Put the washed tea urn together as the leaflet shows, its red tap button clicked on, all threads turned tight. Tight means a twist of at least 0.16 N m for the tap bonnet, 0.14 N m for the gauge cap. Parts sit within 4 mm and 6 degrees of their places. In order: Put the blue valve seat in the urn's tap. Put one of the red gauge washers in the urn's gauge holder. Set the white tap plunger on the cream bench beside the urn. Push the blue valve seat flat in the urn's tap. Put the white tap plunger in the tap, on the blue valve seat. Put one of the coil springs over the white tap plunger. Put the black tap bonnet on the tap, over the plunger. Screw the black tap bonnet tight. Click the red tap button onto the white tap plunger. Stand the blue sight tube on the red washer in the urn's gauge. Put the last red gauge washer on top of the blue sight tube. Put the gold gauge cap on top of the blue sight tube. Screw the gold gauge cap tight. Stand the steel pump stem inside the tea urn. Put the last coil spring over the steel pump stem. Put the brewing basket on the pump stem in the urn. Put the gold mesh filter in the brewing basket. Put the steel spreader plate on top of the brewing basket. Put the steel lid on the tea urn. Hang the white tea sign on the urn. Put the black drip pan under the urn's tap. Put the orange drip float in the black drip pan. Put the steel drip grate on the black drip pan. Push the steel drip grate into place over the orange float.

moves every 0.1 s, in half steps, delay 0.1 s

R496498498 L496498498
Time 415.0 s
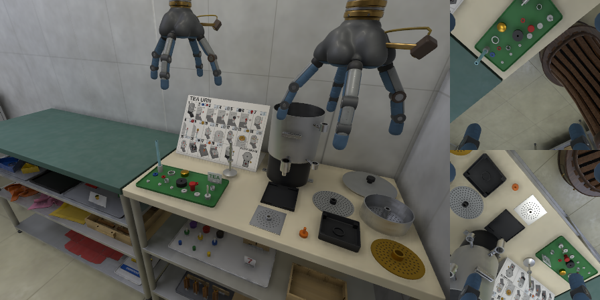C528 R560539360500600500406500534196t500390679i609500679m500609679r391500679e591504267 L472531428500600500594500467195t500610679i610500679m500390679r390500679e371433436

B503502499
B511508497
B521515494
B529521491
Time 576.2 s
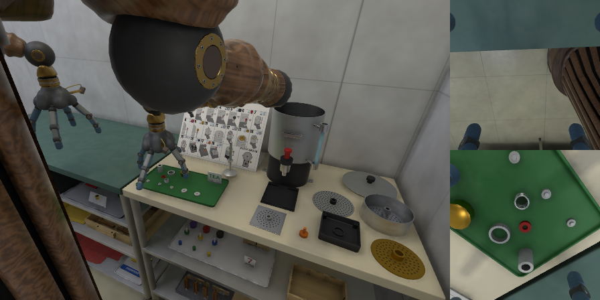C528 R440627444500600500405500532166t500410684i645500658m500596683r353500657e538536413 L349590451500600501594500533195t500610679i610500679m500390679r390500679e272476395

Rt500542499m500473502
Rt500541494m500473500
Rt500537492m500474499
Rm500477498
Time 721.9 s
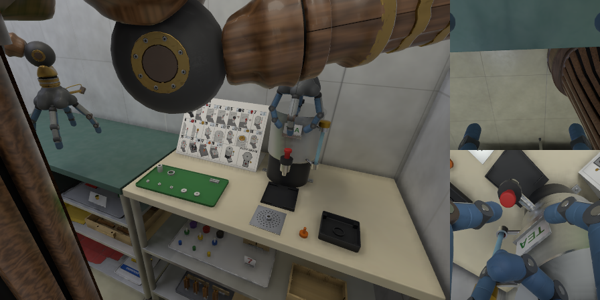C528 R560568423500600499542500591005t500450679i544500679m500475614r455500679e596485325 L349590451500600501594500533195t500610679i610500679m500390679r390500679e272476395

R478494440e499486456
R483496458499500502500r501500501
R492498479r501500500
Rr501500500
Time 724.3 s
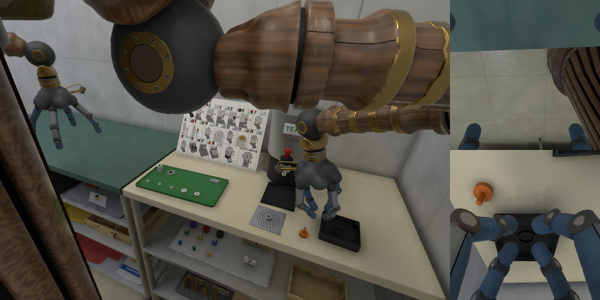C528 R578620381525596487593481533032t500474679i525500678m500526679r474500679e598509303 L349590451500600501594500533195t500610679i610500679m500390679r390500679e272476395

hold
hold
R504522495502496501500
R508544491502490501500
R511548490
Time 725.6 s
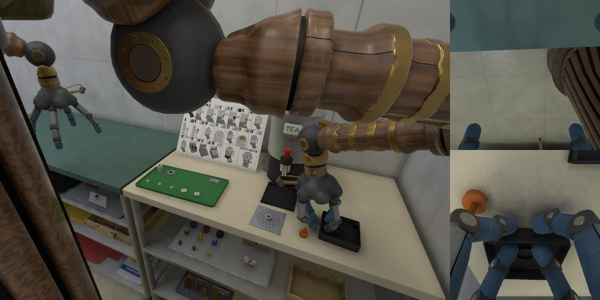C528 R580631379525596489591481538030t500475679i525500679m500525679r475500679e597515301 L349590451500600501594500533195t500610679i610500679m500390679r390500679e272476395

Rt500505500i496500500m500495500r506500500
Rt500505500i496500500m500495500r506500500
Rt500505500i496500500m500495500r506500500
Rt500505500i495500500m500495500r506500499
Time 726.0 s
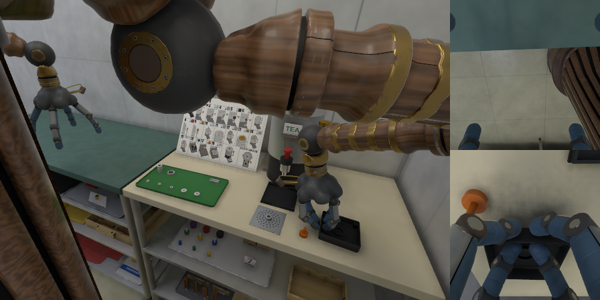C528 R580631379525596489591481538018t500482679i520500679m500520679r482500679e597515301 L349590451500600501594500533195t500610679i610500679m500390679r390500679e272476395

Rt500505500i495500500m500495500r506500499
Rt500505500i495500500m500495500r506500500
Rt500500499i495500500m500499500r501500500
Rt500499499i495500500r500499499
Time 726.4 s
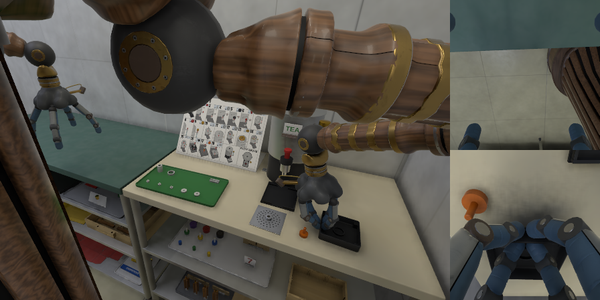C528 R580631379525596489591481538010t500486680i515500679m500516680r486501680e597515301 L349590451500600501594500533195t500610679i610500679m500390679r390500679e272476395

Ri495500500
Rt500504498i497501498m501494497r507499497
Rt500510495i489501492m501486492r516499492
Rt500515492i481501487m501478487r523499487
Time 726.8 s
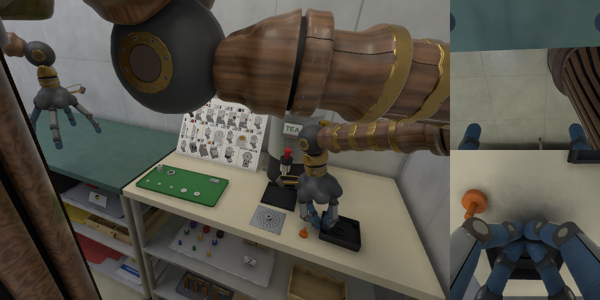C528 R580631379525596489591481538010t500486678i512499679m499515679r486501679e597515301 L349590451500600501594500533195t500610679i610500679m500390679r390500679e272476395

Rt500515491i478500485m501478486r524499485
Rt500514492m501480488r522499486
Ri480501487
hold
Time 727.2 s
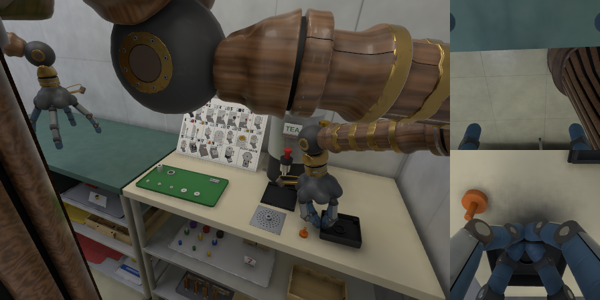C528 R580631379525596489591481538005t500488678i511499678m499513678r489501678e597515301 L349590451500600501594500533195t500610679i610500679m500390679r390500679e272476395

Rr522498486
hold
R501496498
R498476499e502478505
R496456500500496500500
R486458507501480503500
R477472514501464507500
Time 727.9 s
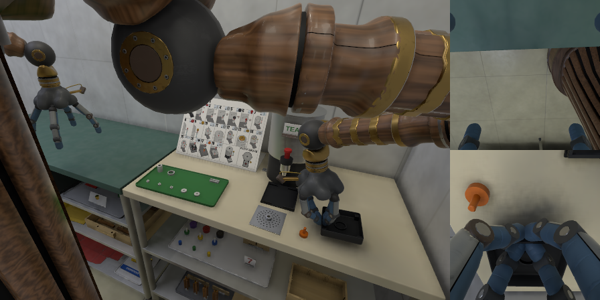C528 R580625380525596490589481541005t500488678i511499678m499513678r489501678e597509300 L349590451500600501594500533195t500610679i610500679m500390679r390500679e272476395

R467486521502450510500
R461496525502440510500e502474510
R458498526505436509500e501472513
R458496526506436507500
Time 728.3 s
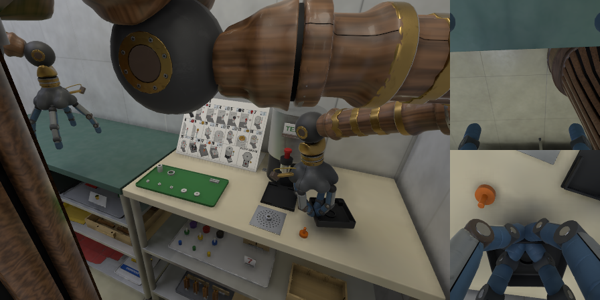C528 R572623385520598501567486573005t500488678i511499678m499513678r489501678e598504302 L349590451500600501594500533195t500610679i610500679m500390679r390500679e272476395

R457494525507436505500
R457494525507436503500
R458494526509436499500t501514492i481501488m502481488r523497485e501476518
R460492526510436498500e500474520
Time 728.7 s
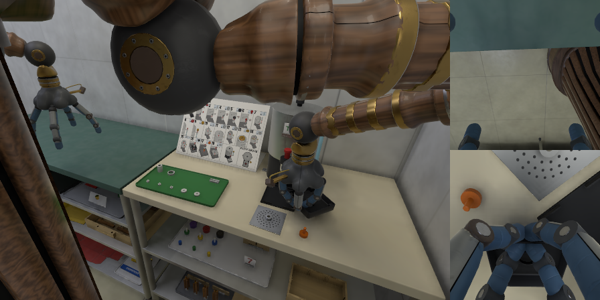C528 R562622392513598514524483595005t500488678i511499678m499512678r489501678e598499305 L349590451500600501594500533195t500610679i610500679m500390679r390500679e272476395

R459490530510436498500e499472528
R461490535511440496500
R470498535509450495500
R477512529505460498500
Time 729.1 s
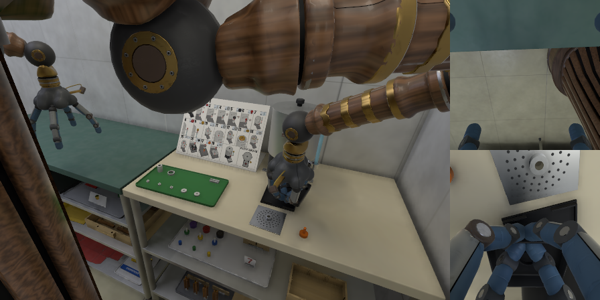C528 R554620400507596526478476595005t500488678i511499678m500513678r489501678e598494312 L349590451500600501594500533195t500610679i610500679m500390679r390500679e272476395

R488528519503476499500
R496536505
R499524497
hold
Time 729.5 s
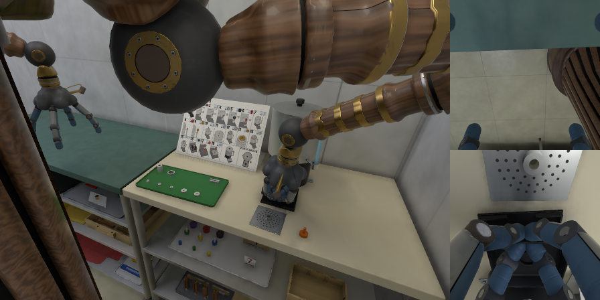C528 R551627404504596528464476590005t500488678i511499678m500513678r489501678e598499315 L349590451500600501594500533195t500610679i610500679m500390679r390500679e272476395

R499498497t501514491m503481488r523496485
hold
hold
Rt501514491i482501488
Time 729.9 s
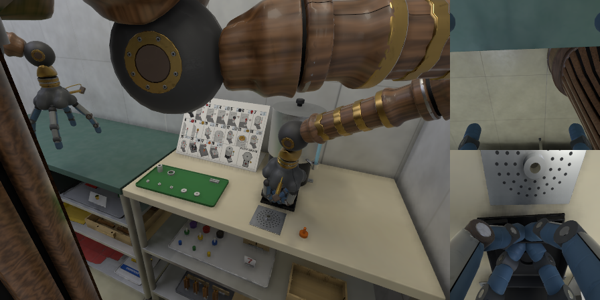C528 R551627404504596528464475590005t500489678i511499678m500513678r489501678e599499315 L349590451500600501594500533195t500610679i610500679m500390679r390500679e272476395

Rt501514491i482501489
Rt501514491
R499498497501500498500t501514491
R499502497502502494500t502514491
R499508497505506493500t502514491
R501510498t502514491
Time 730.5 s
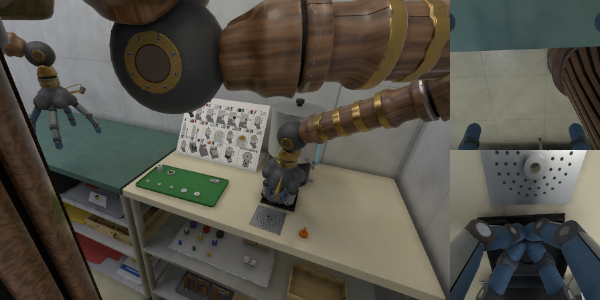C528 R551628404506596529464475590005t500489678i511499678m500512678r489501678e599503314 L349590451500600501594500533195t500610679i610500679m500390679r390500679e272476395

R503508497t502514491m502481489r523495485
R504504495t502514491
R507502494t502514491
R504502495497500497500t502514491e499496517
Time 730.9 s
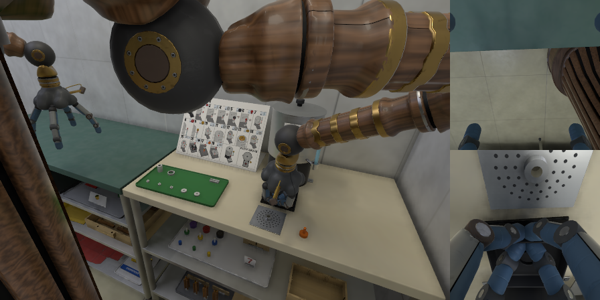C528 R552629403508595530465475590005t500488678i511499678m500512678r489501678e599504313 L349590451500600501594500533195t500610679i610500679m500390679r390500679e272476395

R499504497495500491500t502515491e502498531
R494504498493500491500t502515491i482502489m503482489
R492506499492500492500t502515491
R493506497t502515491
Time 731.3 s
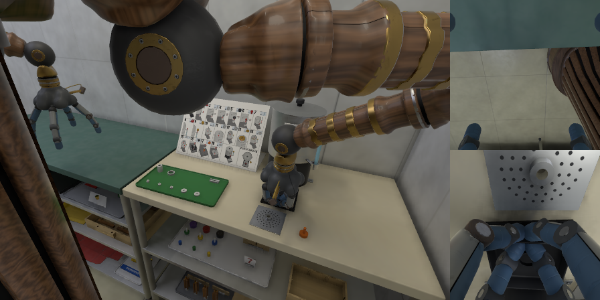C528 R552630403513596526464480591004t500488678i511499678m499512678r489501678e599504319 L349590451500600501594500533195t500610679i610500679m500390679r390500679e272476395

Rt502515491i484502490
R497506497t502515491i483502490
Rt502515490
Rt502515490
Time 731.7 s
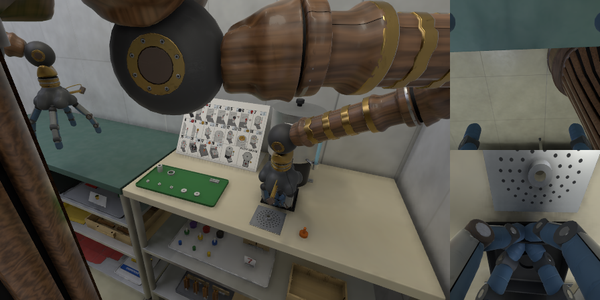C528 R552630403514596525464481591004t500488678i511499678m499512678r489501678e599504320 L349590451500600501594500533195t500610679i610500679m500390679r390500679e272476395

Rt502515490
R501498498500500500500t502515490i484501490
Rt502515491
Rt502515490m504483489
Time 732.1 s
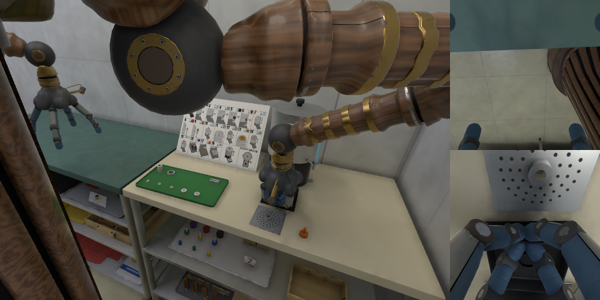C528 R552630403514596525464481591004t500488678i511499678m499512678r489501678e599504320 L349590451500600501594500533195t500610679i610500679m500390679r390500679e272476395

Rt502515490
Rt502515490
Rt501510494i489501494m503489494r515497491
Rt500502499i497500499m501497499r504499498
Rt500499500i501500500m500501500r499500500
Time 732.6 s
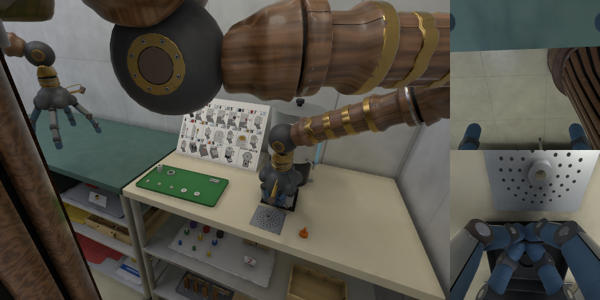C528 R552630403514596525464481591005t500488678i511499678m499512678r489501679e599504320 L349590451500600501594500533195t500610679i610500679m500390679r390500679e272476395

Rt500499500i501500500m500501500r499500500
R499502497t500498499i502500499m501502499r499500499
Rt500498500i503500500m501502499r499499499
Rt500493500i508501500m501507499r492498499
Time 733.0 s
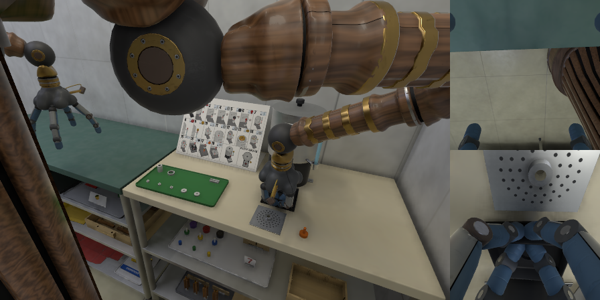C528 R552630403514596525464481591010t500486678i513499678m499515678r486502679e599504320 L349590451500600501594500533195t500610679i610500679m500390679r390500679e272476395

Rt500491501i513501501m501511500r488498499
Ri510501501m501510501r487498500
Rt500495501m501505502r493499501
Rt500498500m500501501r499500501
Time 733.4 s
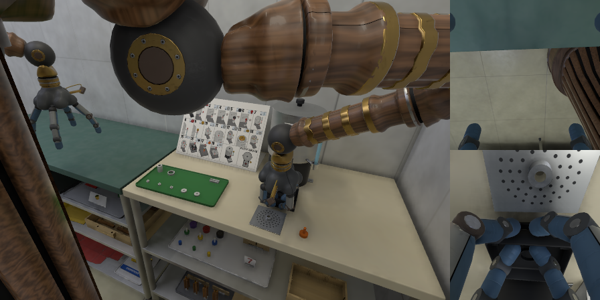C528 R552630403514596525464481591029t500477679i524500679m500525678r475500678e599504320 L349590451500600501594500533195t500610679i610500679m500390679r390500679e272476395

hold
hold
hold
R496482494498500499500t500504500i496500500m500496500r504500500
R490468489i495500500m500495500r505500500
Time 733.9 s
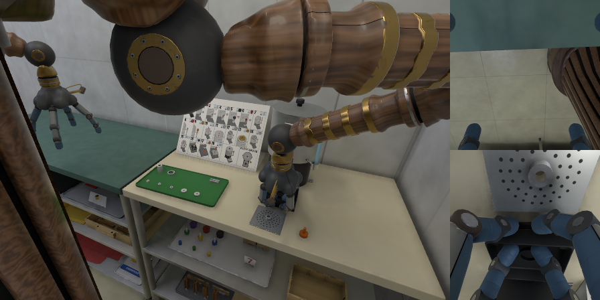C528 R552629402514596524464482592029t500476679i524500679m500525679r476500679e599503320 L349590451500600501594500533195t500610679i610500679m500390679r390500679e272476395

R483464493497500497500t500505500m500495500r505500500
R477470499494502493500t500505500i495500500m500494500r505500500
R457486514488502486500i495500500m500494500r505500500e495536578
R444502530483504479500t500505500i495500500m500494500r505500500e489586611
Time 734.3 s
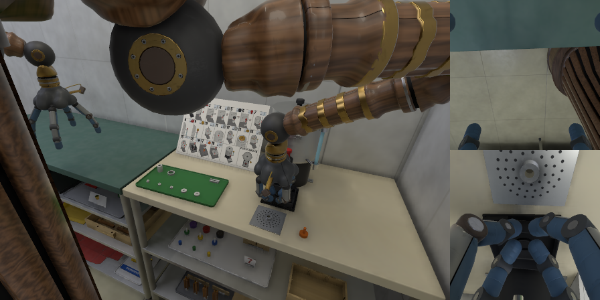C528 R546623403520596520464489593016t500482679i518500679m500518679r481500679e598503328 L349590451500600501594500533195t500610679i610500679m500390679r390500679e272476395

R445508542477504477500t500505500i494500499m500494499r506500499e478604628
R457508549472504479500t500505500r505500499e461580640
R472508560467504481500t500508495i486500492m500486492r514500492
R486506572465502485500t500501500i499500500m500499500r501500500
